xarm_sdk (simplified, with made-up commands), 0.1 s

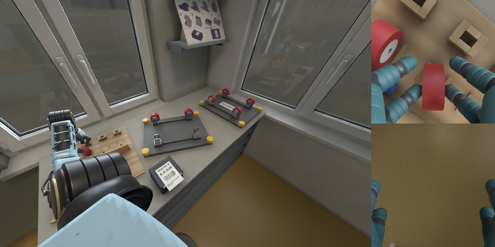R 173 -338 573, 1 0 -100, 99 16 1, 112, tips 19 -66 131, 19 66 131, -19 66 131, -19 -66 131. L 18 769 727, -11 23 -97, 91 42 0, 35, tips 18 25 132, 19 -26 131, -19 -19 130, -19 20 130. Base. Head 44 41. Camera 111 59 1265, 54 53 -65, 70 -72 0
right.set_servo_cartesian([173.0, -337.8, 573.1, 179.7, 0.0, 99.1])
right.set_gripper_position(850)
right.move_thumb(18.6, -65.9, 131.1)
right.move_index(18.6, 65.7, 131.2)
right.move_middle(-18.6, 65.7, 131.2)
right.move_ring(-18.6, -65.8, 131.2)
left.set_servo_cartesian([18.2, 768.7, 726.9, -179.7, -15.1, 115.0])
left.set_gripper_position(263)
left.move_thumb(18.3, 25.3, 131.5)
left.move_index(18.6, -25.5, 131.2)
left.move_middle(-18.6, -19.2, 129.8)
left.move_ring(-18.6, 19.8, 130.1)
base.move(0.0, 0.0, 0.0)
head.move(44.1, 40.8)

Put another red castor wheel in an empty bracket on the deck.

right.set_servo_cartesian([172.8, -337.7, 573.3, 179.7, 0.0, 99.1])
right.move_thumb(18.6, -65.8, 131.2)
right.move_ring(-18.6, -65.7, 131.2)
left.set_servo_cartesian([17.6, 768.5, 731.3, -179.7, -15.1, 114.9])
left.set_gripper_position(394)
left.move_thumb(18.3, 35.3, 131.5)
left.move_index(18.6, -36.5, 131.2)
left.move_middle(-18.6, -32.2, 130.8)
left.move_ring(-18.6, 32.8, 131.1)
base.move(0.1, 0.0, 0.0)
head.move(43.9, 40.9)
